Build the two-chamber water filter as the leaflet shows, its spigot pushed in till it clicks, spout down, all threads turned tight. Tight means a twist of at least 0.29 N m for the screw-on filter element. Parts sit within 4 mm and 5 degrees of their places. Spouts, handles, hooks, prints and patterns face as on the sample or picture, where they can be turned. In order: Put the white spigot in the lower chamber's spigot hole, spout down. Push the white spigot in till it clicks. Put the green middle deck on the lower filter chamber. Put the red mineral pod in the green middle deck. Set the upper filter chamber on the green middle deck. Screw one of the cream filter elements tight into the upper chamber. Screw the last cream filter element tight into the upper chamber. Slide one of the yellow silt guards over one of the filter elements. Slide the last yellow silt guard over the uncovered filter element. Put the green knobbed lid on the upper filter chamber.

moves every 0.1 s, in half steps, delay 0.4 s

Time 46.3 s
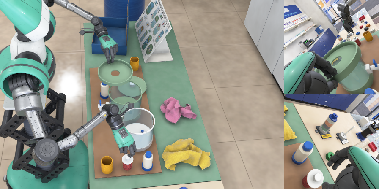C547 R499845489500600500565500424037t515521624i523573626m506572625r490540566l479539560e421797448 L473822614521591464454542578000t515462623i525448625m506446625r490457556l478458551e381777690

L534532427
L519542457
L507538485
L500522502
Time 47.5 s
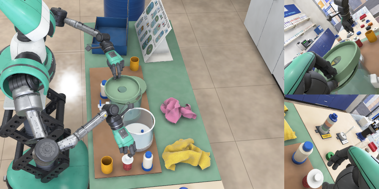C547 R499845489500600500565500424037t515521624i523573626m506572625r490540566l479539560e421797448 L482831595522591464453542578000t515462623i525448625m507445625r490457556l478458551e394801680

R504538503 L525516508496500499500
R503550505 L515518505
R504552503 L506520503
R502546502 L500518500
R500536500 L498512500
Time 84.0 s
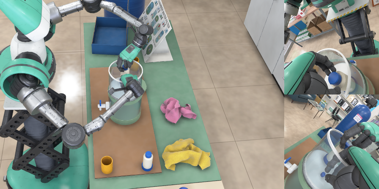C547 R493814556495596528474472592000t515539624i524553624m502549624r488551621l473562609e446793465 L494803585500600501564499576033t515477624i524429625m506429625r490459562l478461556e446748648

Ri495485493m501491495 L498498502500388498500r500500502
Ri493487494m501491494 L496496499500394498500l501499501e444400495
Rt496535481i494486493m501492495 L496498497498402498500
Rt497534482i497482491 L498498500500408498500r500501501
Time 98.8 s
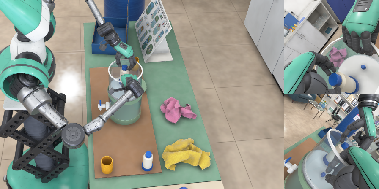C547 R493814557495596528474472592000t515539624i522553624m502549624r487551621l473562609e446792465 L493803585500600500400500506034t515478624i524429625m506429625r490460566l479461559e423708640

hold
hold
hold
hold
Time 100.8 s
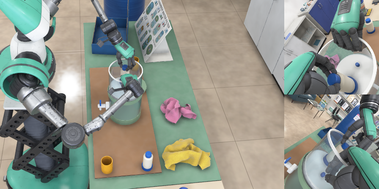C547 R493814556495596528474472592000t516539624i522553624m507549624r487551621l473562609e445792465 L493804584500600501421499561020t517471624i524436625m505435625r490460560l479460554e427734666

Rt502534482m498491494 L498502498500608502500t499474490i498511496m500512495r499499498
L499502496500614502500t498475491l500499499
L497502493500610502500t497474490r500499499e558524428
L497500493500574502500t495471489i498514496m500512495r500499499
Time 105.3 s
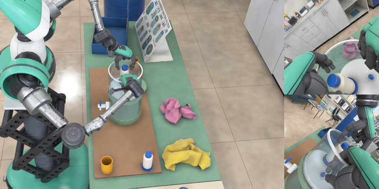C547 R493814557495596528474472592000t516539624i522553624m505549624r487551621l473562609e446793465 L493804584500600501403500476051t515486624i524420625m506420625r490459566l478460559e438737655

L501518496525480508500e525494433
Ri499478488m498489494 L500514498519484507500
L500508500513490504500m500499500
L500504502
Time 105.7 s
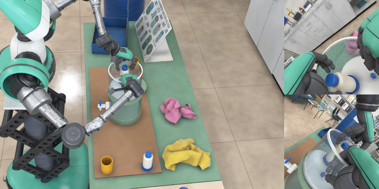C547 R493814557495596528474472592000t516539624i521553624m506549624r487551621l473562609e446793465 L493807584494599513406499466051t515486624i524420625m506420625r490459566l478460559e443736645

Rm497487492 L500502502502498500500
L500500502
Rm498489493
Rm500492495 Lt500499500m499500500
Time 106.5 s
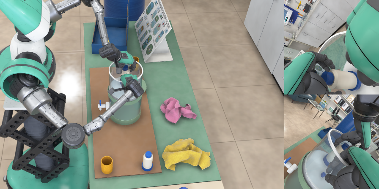C547 R493814557495596528474472592000t515539624i521553624m505549624r487551621l473562609e446793465 L493809584489596525410501457051t515486624i524420625m507420625r490459566l478460559e446735637

L498502500500510502500t502478494i498505498m499506496r500500498l500500498
L498502500500526502500t504462487i498513496m499514494r500500497
L498500502500538500500t504459485i498519495m499519493l501500497
L498500502500542500500t503459484i498523494m500522492r500500497
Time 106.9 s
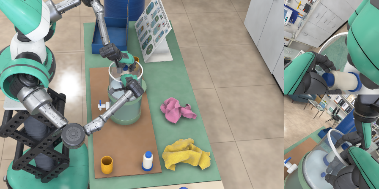C547 R493814557495596528474472592000t515539624i521553624m505549624r487551621l473562609e446793465 L494809585489596525410501457040t515483625i524428626m507428626r490459566l478460559e446736637

L498500500500542500500i498524493r500500497l501499498
L496500497500542500500t498461484l500500498e482492534
L496500497500532500500r500500497l500500498
L496500497500518500500t492462485i499526493l500500498
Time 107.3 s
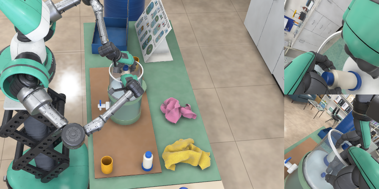C547 R492814556495596528474472592000t515539624i521553624m505549624r487550621l473562609e446793465 L494810585493596527403500474037t519478624i523425625m505426625r490460563l479460557e444735642

hold
Lt489463486r500499498l500499498
L497502495t488464485
Lt487464485r499499498
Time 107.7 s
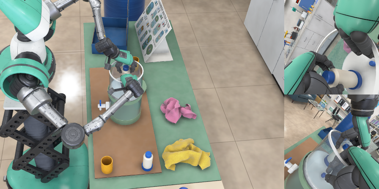C547 R492814556495596528474472592000t516539624i521553624m505549624r488550620l473562608e445792465 L494809585498596528400500496036t525476623i522423625m505427625r490460559l479460554e442735647

hold
R504500503500500500500t501525489i499483492m500494497r501498499 Lt492473491i499520496m501515495r500499499l500499499
Rt500507498i500495498m500498499r500499500 L497500495t496492499i500506500m500505499r501500500l500499500
R502498502t500499500i500501500m500501500r500501500l500501500 Lt500501500i500499500m500499500r501500501l500500501
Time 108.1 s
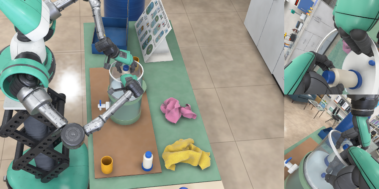C547 R492814556495596528474472592000t516539624i521553624m505549624r488550620l473562608e445792465 L494809585499596528400500496036t525476623i523423626m505427625r490459557l478459552e442735647

Rt500499500i500501500m500502500r500501500l500502500 L499498496t500502500i500499500l500501501
R502498500t499499500i500502500m500502500r500502500l500503500 Lt500502500i500499500m501499500
R502498500t499499500i500502500m500503500r500503500l500503500 Lt500502500i500499500m501499500
R500494500t499495499i500507500m500509500r500509500l500506500 L498494498t498508500i500495499m501495499r499501502l501500501
R500482502t498488500i500513501m500514501r500510500l500512501 L498480500t494508501m501495499r499500503l501501504
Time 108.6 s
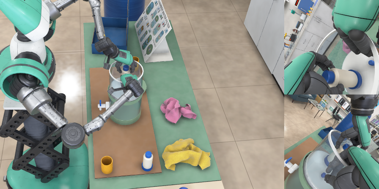C547 R492814556495596527474473593000t517537624i521555624m505550624r488550620l473562609e446792465 L494809585499596528400500497039t525477623i523421626m504425626r491458557l478459552e442735647

R498466502t498483500i500518501m500519501r500514501l500516501 L500466500t492506501i501498500m501496499r499501503l500501503
R498446502t499486500i500515501m500516501r500516501l501511500 L500452502498502500500i501502500m501500500l500500503
R500432500i500507500l500506500 L500446502496508497500t496501500i501504500r500500502l500500503
R503420496498502500500t500497500m500505500r500508500l500501500 L498456502492518497500r500500502l500500502
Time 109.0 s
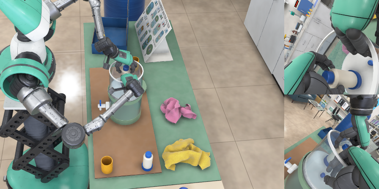C547 R493813556495596528474472593009t516533624i521560624m505556624r488557620l472568609e446792465 L494809585499596528400500498048t524482623i523418625m505421626r490459559l478459553e441734647

R507426485494506499500l500498500 L498470502489528494500t498500500r500500502l500500502
R520458453490512500500l500496500 L497478504485534493500r500500502
R535496421488516500500r500501500e483476469 L497478504483536493500r500500502e460512560
R544532404488516502500l500499500e476486464 L497478504485538493500r500500502l501501501
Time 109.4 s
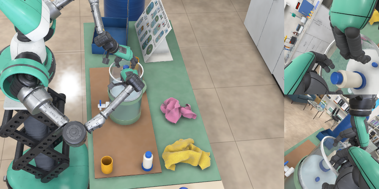C547 R493802556495596528474472593042t515518624i521576625m505574625r488574621l473582609e449788466 L494799585502597526400501502052t517486624i524419625m506420625r490459562l478460557e438732652

R542550404488514500500 L497478506485538493500r500500502
R541564407490512500500 L497480508485538493500
R539566411490510500500 L494482511483536493500
R538570415490510500500 L494486513483536493500
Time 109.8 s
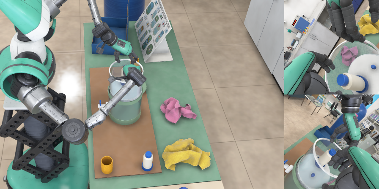C547 R498796545498598521482479596043t515517624i521576625m505576625r488576621l472578609e446783461 L494795585511598515403507525052t515486624i524420625m507420625r490460564l478460559e431734663

R538570415490510500500 L493488515483536495500
R538570415490510498500 L495490515485538495500
R536570415490512500500 L496494513485538493500
R536570415488512500500 L495500515483538493500
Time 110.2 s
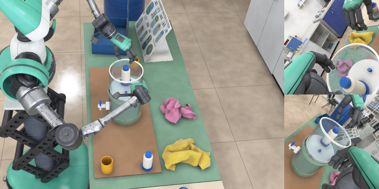C547 R506809527498599515490485598043t515517624i521576625m505576625r488576621l473578609e442785457 L493791586518598501414516548052t515486624i524420625m507420625r490460566l479461559e422741674

R538570417488512500500e503502505 L495502517483536493500
R535566423488510498500e507500507 L495504519485536493500
R532558430490510498500 L495506519485538493500
R523544447492508499500 L494508521485538493500
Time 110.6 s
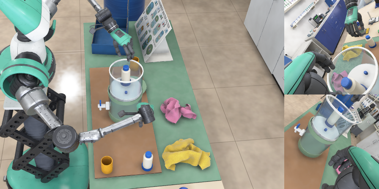C547 R515823509499600508499492600043t515517624i521576625m505576625r488576621l473578609e440786456 L492789588521597485430525567052t515486624i524420625m507420625r490460566l479461559e415748681

R516528464 L493512521485538493500
R507512485498502500500 L493514521485536493500
L493512519485532493500
L495508515489524494500
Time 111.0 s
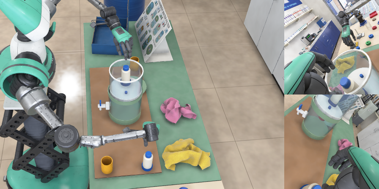C547 R522836494500600502506499600043t515517624i521576625m505576625r488576621l473578609e442787458 L491790592519593469450536579052t515486624i524420625m507420625r490460566l479461559e411757685

L496504510492516497500
hold
L498502500
hold
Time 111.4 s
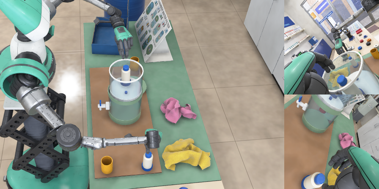C547 R523839491500600500507500600043t515517624i521576625m505576625r488576621l473578609e443787459 L489792595515588456472547584052t515486624i524420625m507420625r490460566l479461559e410764685

hold
hold
Rt500499500i500502500
Rt500493502i501510502m500506501r500493498l500498500
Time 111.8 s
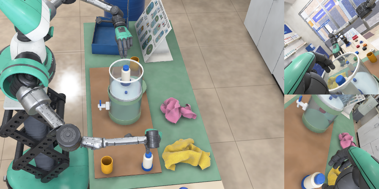C547 R523839491500600500507500600043t515517624i521576625m505576625r488576621l473578609e443787459 L489792596513587453476549584052t515486624i524420625m507420625r490460566l479461559e410765685

Rt500482501i502520501m500516501r501474485l503482496
Rt500475499i502522500m501524501r502466465l506464479
Rt500479497i502519497m502523499r502475456l506466461
Rr501490466l502482459
Rm501507499r501498483l501497473
Rr500499495l500500489
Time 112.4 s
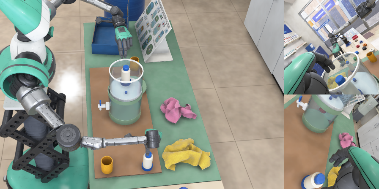C547 R523839491500600500507500600078t515500626i523595627m505592627r489550604l477557603e443787459 L489792596513587453476549584052t515486624i524420625m507420625r490460566l479461559e410765685

Rr500500495l500500496
hold
hold
hold
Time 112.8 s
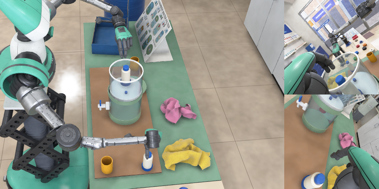C547 R523839491500600500507500600096t515488623i523602626m506606626r490540570l479539561e443787459 L489792596513587453476549584052t515486624i524420625m507420625r490460566l479461559e410765685

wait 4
R502510498t500508502i500501500m500498500 L500510500t500498500i500502500m500502500
R502524498t500513502i500495500m500492500 L502522500t500492500i500508500m500508500
R504540501t500516501i500491500m500488500 L502534500t500488500i500512500m500512500e500504500
R506548501t500512500i500490500m500489500 L502538500t500489500i500511500m500511500
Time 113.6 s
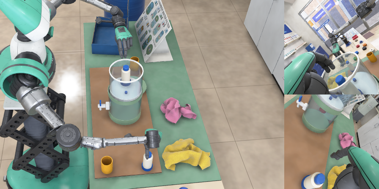C547 R523839491500600500507500600096t515488623i523602626m506606626r490540566l478539560e443787459 L489792596513587453476549584052t515486624i524420625m507420625r490460566l479461559e410765685

R504548501t500510500i500491500m500489500 L500534500t501491498i499504499m500504498r500500499
R502546500t500511500i500490500m500488500 L498526500t500501500i500501500m500502500r500501500
R500536500t500507500i500491500m500488500 L498512500t500501500r500500501
R500526500t500505500i500491500m500488500 L500504500t501487497i499508498m499508498r500500499l500500499
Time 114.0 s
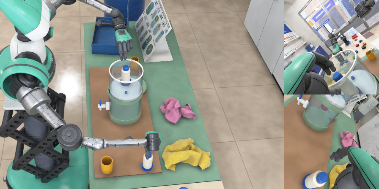C547 R524845491500600500507500600074t515505625i523593626m506595626r490540566l478539560e444789461 L489798596513587453476549584030t515476624i524431625m507431625r490460566l479461559e411766685

R500512500i500497500m500495500 L500500500t500500501i500501500m500501500r500499500l500500501
R500504500t500503500i500495500m500495500 Lt500495499i500503499m500503499l501500500
Rt500503500 Lt501485495i499508498m500507497r500500498l500500498
Rt501508499i500494499m500494499r500500499l501500499 Lt499503501i500499501m500498501r500500501l500500501
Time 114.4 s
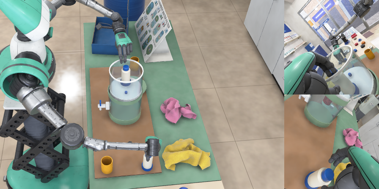C547 R525853491500600500507500600051t515514625i523581626m506580626r490540566l478539560e445792464 L489802596513587453476549584023t516472623i523434625m506434625r490460566l479461559e411767685

Rt500501500i500499500m500499500l501500500 Lr500500501l500500501
Rt500505500i500494500m500495500 Lt499506503i501499502m500500503
Rt500508500i500490500m500491500 L500500500t500498501i501504501
Rt500511500i500488500m500489500 Lt500495500i500505500m500505500
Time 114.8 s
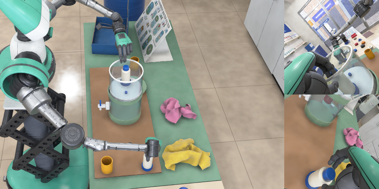C547 R525854491500600500507500600042t515518624i523576626m506575625r490540566l479539560e445792464 L489802596513587453476549584006t516461621i523440624m506440623r490460565l479461558e411767685

Rt501510498i500495499m500495499l500500499 Lt500495500i500507499m500506499
Rt502523492i499489496m500490495r500500498l500500498 Lt500495500i500507500m500506500
Rt504537483i498483493m499483491r500500497l500500497 Lt500496500m500505500
Rt504538482i497480492m499480490r500500497 Lt500496500i500501500m500500499
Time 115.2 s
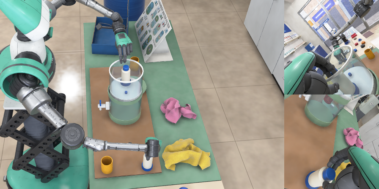C547 R525854491500600500507500600025t515526625i523566626m506567626r490540566l479539560e445792464 L489802596513587453476549584012t515467624i524439626m506440626r490459566l479461560e411767685

Rt504538482i497479492m499479490r500500497l501501497 Lm500499499
Rr500500497 Lt501485494i498510496m499508496r500500499l500500499
Rt504537483m499479491r500500497l501501498 Lt504471486i496518493m499517493r500500497l500500497
Rt504535484i496481493m499480491r500500497l500500498 L500500500t506462477i494524489m498522488l501500497
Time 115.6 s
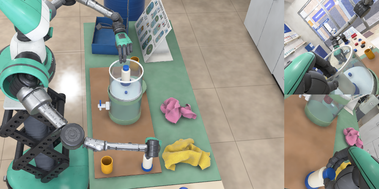C547 R525854491500600500507500600020t516530623i524565625m506566625r490540563l479539557e445792464 L489802596513587453476549584003t515462625i524444626m506444626r490459566l479461560e411767685

Rt504533486i496483494m499482492l500500498 Li494522489m498520488r500500497
R498490500t503530488i497485495m499484493r500501498l500500498 Lt505463477m496520488r500500497l501499497
R500472500t503528489i498486495r500501498l500501498 Lt505463478
R497448508t503527490m499485494 Lr500500497l500500498
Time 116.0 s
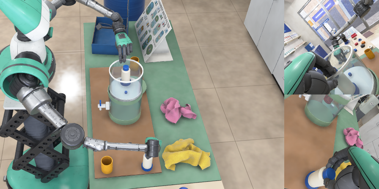C547 R525854491500600500507500600020t515529624i524564625m507566625r490540560l479540554e445792464 L490802596513588453476548584000t516459624i524447625m508446625r490460564l479461557e411767685

R494422523t503526490r500501499 Lr500500497l500500498
R488406537i498487496m499486495l500501499
R482398550r500502499e488470472 Lr500499497l500499498
R476400557t503527490i497486496m499485494
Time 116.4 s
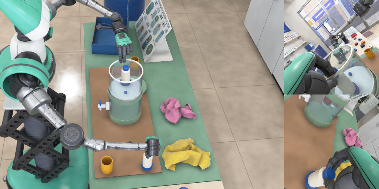C547 R524849492500600500507500600021t515529624i524564625m507566625r490540557l478541552e444791463 L490802596513588454476548584000t515459623i524447625m507446625r490460561l479460555e411767685

R476400561
R478400561 Lr499499499l500499499
R478400561
R478400561t503526490i498486495r499501500
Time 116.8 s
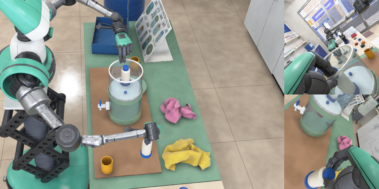C547 R521830500500600500507500600021t516529624i524565625m507566625r490542556l478542551e442786457 L489802596513588454476548584000t515458623i524447625m507446625r490459557l479459552e411767685

R476402563502500500500 Lt506463478i494521490m497521487r500498499
R476402563t502525491i498487495m499486494e518470511
R476402561e524466516
R476402563e525466520
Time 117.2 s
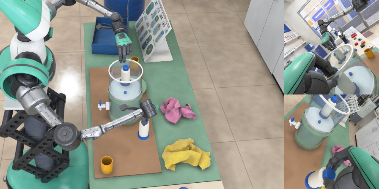C547 R516810512500600499507501600021t516529624i524565625m507566625r490543556l478542551e443781457 L490802596513588454476548584000t515459623i524447625m507446625r490458556l478458551e411767685

R473406566t503528490i498486496m499485494
R472408570502500500500t503529488i498485495m499485493
R469414576
R466426584
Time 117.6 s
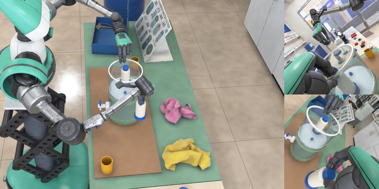C547 R511790525500600500507500600021t516529624i524565625m506566625r490543556l478542551e447775460 L490802596513588454476548584000t515459623i525447626m507446625r490457556l478458551e411767685

R464438593
R461454601
R459470605e526480549
R459492605e523486546
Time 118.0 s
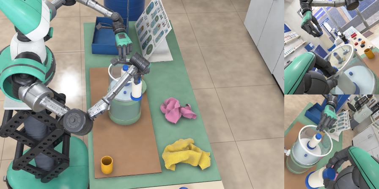C547 R504773540500600500507500600021t516529624i524565625m505565625r490543556l478542551e454769467 L490802596513588454476548584000t515459623i525447626m507446625r490457556l478458551e411767685

R459510603e521496546
R467536576e513512531
R484560534e498530498
R498578498
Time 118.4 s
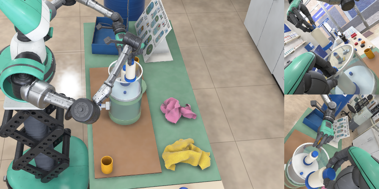C547 R496767560500600499507501600021t516529624i524565625m505565625r490543556l478542551e459765477 L490802596513588454476548584000t515459623i525447626m507446625r490457556l478458551e411767685

R503584484
R500582486
R500580490
R499570492
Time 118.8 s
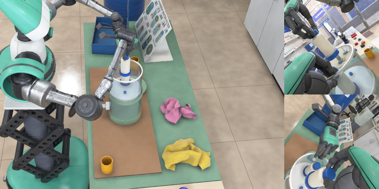C547 R492778570500600500508500600021t516529624i524565625m505565625r490543556l478542551e460769479 L490802596513588454476548584000t515459623i525447626m507446625r490457556l478458551e411767685

R501554492
R501534494500478500500
R498516498498440500500
R498504502498410500500
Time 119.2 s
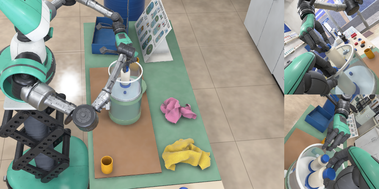C547 R492794568500600500507500600021t516529624i524565625m505565625r490543556l478542551e457778474 L490802596513588454476548584000t515459623i525447626m507446625r490457556l478458551e411767685

R500500502500398500500
R500500502500396502500t502529489e531480582
R498498502500396500500
R496498501500396500500e525448581
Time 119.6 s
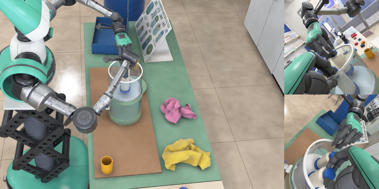C547 R492798567500600500473501596021t516529624i524565625m505565625r490543556l478542551e459780480 L489802596513588454476548584000t515459623i525447626m507446625r490457556l478458551e411767685

R496498501500394498500e520424574
R500496502500398498500e511408569
R499496504500404498500t502528489e501394567
R499496504500406498500e491384569
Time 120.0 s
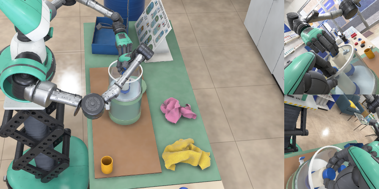C547 R492798567500600500416500554021t515529624i524564625m505565625r490543556l478542551e464775496 L490802596513588454476548584000t515459623i525447626m507446625r490457556l478458551e411767685

R500494500500402498500e476380575 Le500496500
R500496498500410498500e471404568
R500496498500446498500
R500502498500480500500
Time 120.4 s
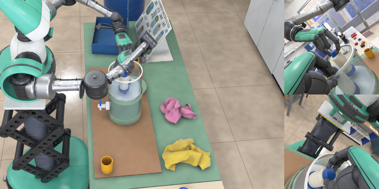C547 R492798567500600500401500488021t515529624i524564625m505565625r490543556l478542551e465754510 L490802596513588454476548584000t515459623i525447626m507446625r490457556l478458551e411767685

hold
hold
hold
R498500502
